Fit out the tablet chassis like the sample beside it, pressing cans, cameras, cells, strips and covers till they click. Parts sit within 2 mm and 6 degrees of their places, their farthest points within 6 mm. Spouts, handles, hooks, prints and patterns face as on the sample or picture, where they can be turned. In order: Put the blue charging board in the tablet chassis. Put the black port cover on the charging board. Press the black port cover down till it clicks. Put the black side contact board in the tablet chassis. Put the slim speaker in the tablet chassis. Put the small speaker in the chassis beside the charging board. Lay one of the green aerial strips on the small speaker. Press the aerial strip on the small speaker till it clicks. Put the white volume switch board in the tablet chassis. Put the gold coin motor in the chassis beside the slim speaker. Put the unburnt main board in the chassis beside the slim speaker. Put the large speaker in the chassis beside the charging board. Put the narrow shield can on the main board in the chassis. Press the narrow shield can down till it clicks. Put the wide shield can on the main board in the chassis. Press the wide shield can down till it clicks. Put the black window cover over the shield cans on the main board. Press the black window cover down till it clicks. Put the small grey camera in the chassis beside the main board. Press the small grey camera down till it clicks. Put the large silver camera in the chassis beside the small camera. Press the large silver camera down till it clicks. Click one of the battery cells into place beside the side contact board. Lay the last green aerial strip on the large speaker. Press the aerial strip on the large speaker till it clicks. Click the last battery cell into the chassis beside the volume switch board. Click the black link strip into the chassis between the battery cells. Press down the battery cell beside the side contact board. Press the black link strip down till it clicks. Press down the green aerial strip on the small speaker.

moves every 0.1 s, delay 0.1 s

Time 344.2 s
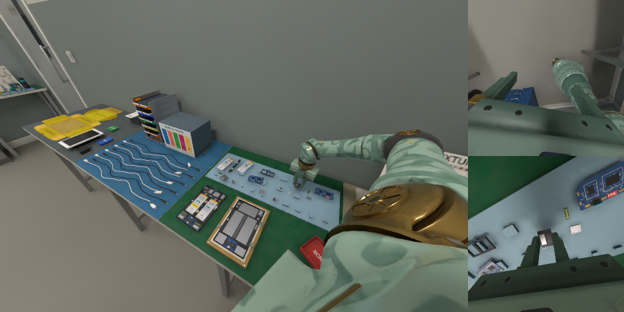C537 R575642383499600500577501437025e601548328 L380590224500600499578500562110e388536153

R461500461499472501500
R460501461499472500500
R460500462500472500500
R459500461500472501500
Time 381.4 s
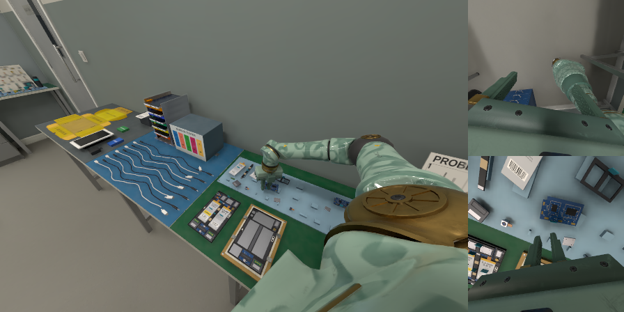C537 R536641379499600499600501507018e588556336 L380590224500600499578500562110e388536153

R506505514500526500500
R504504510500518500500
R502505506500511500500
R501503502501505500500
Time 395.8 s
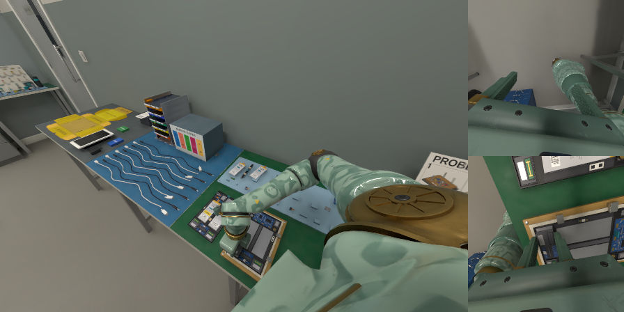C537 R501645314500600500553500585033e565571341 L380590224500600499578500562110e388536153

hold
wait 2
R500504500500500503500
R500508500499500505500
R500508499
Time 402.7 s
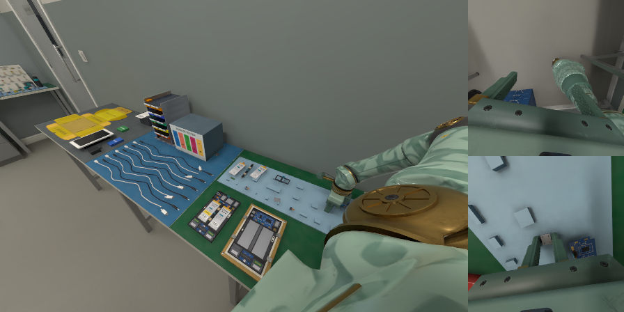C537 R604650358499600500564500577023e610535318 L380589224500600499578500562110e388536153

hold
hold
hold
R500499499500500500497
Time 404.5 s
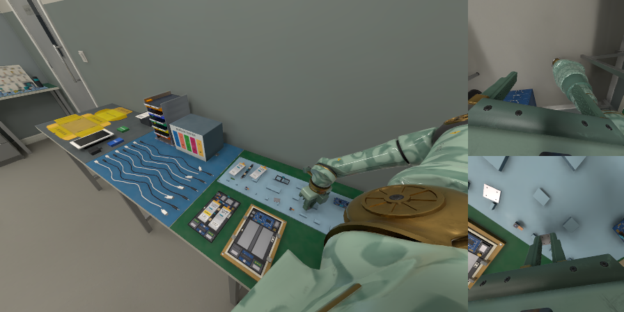C537 R575642353500600500594500533018e610534318 L380590224500600499578500562110e388536153

R447500493500528500500
R447500493500528501500
R447500492499529501500
R447500492499529500500
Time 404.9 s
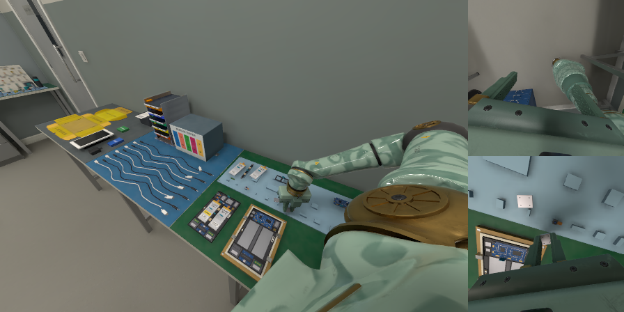C537 R553642350499600501600501493018e604542326 L380590224500600499578500562110e388536153

R450500493500527500500
R458501494500522500500
R469504495500517500500
R480506497500511501500
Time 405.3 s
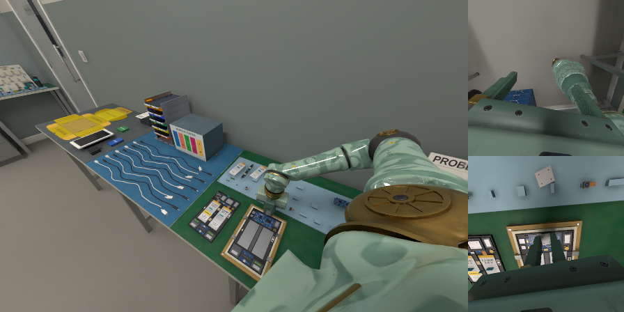C537 R533643347500600500590500457018e594551333 L380590224500600499578500562110e388536153

R490506498500506500500
hold
R500501499
hold
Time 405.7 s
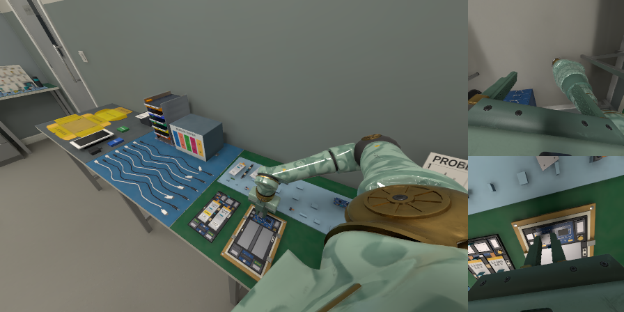C537 R527645346500600500585500447018e590555335 L380590224500600499578500562110e388536153

hold
hold
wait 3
R500504500
R501508500
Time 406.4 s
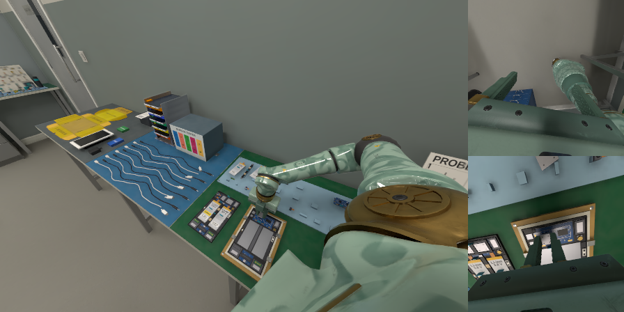C537 R527645346500600500585500448018e590555335 L380590224500600499578500562110e388536153

R501508499
R500506499500500500504
R500503500
R500500500
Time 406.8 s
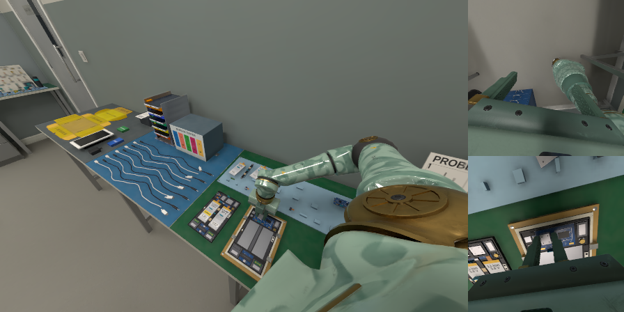C537 R527648346500600500585500448022e589557335 L380590224500600499578500562110e388536153

R500497500
R500494500
R500494500
hold
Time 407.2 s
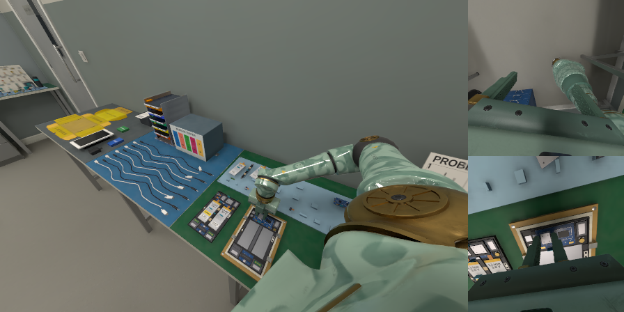C537 R527646346500600500585500448022e589556335 L380590224500600499578500562110e388536153

hold
R500500500500500500478
hold
hold
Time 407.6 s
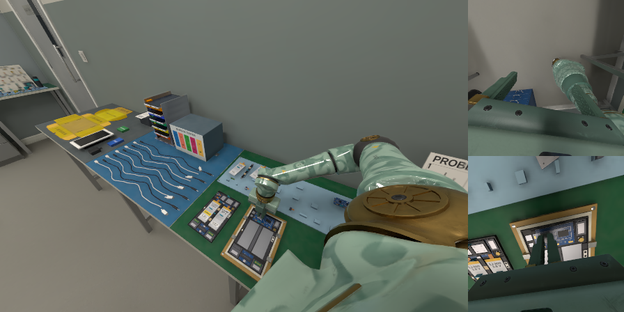C537 R527646346500600500585500448000e590556335 L380590224500600499578500562110e388536153

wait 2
R500503500
R500506500
R501511499
R501514499e495504502
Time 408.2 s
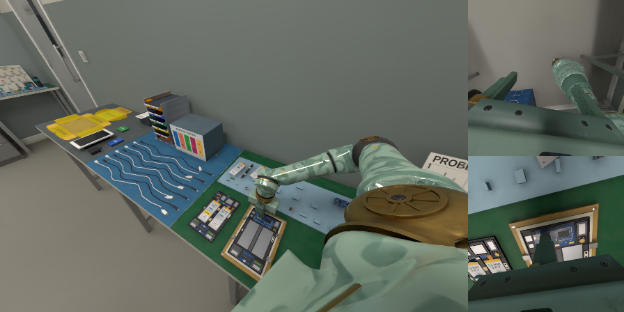C537 R527647346500600500585500448000e589557335 L380590224500600499578500562110e388536153

R501516499
R501516499499500500500
R501510499
R501504499
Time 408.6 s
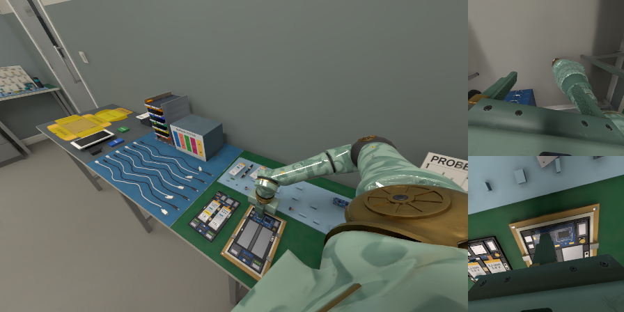C537 R527648347499600501585501447000e589556337 L380590224500600500578500562110e388537154

R501503499
hold
hold
hold
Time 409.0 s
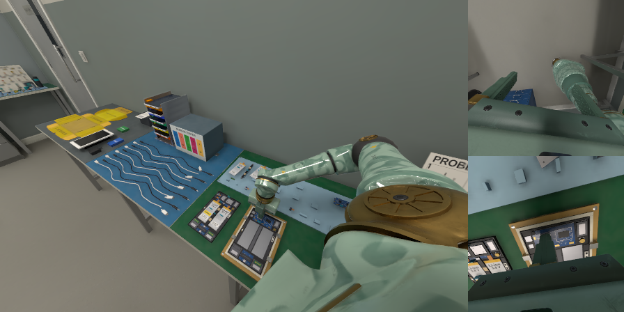C537 R527647346500600500585500447000e589556336 L380590224500600499578500562110e388536153

R501498499
R501493500
R504487505500498500500
R510485510500496500535
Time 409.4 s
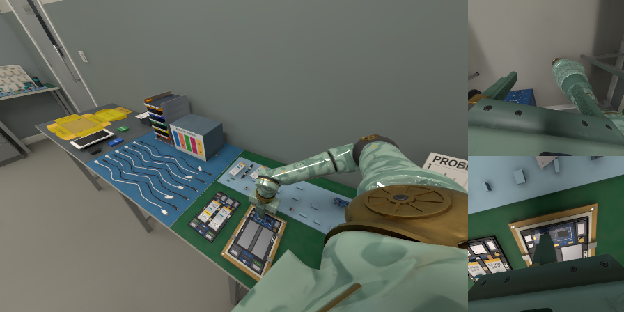C537 R527646346500600500585500447000e590555335 L380590224500600499578500562110e388536152

R518489518500493500500
R525495526500491500500
R532499532500488500500
R534500535500487500500
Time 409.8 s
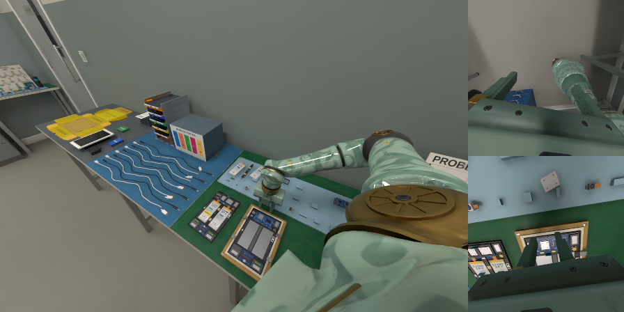C537 R534642353500600500590500455035e594551334 L380590224500600499578500562110e388536153

R532502532500488500500
R526505526500490500500
R518510517500493500500
R510513511501496500500
